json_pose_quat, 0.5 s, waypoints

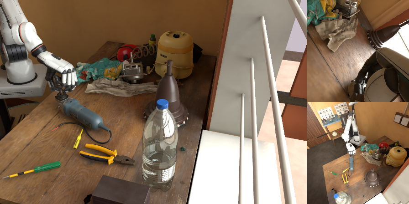R 375 -487 824, -4 -27 -96, 99 -13 -1, 0, tips 24 54 155, 26 76 157, 9 62 102, -14 57 91, -30 56 82. Base. Camera 589 -1586 1511, 14 81 -56, 99 -15 3
{"arm": {"position": [0.375, -0.487, 0.824], "rotation": [0.089, 0.742, 0.655, -0.108], "gripper": 0.000, "thumb": [0.024, 0.054, 0.155], "index": [0.026, 0.076, 0.157], "middle": [0.009, 0.062, 0.102], "ring": [-0.014, 0.057, 0.091], "little": [-0.030, 0.056, 0.082]}, "base": [0.000, 0.000, 0.000]}

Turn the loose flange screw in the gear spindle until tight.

{"arm": {"position": [0.372, -0.487, 0.825], "rotation": [0.072, 0.850, 0.506, -0.128], "thumb": [0.025, 0.061, 0.152], "index": [0.028, 0.070, 0.153], "middle": [0.009, 0.062, 0.093], "ring": [-0.014, 0.058, 0.083], "little": [-0.030, 0.058, 0.075]}}
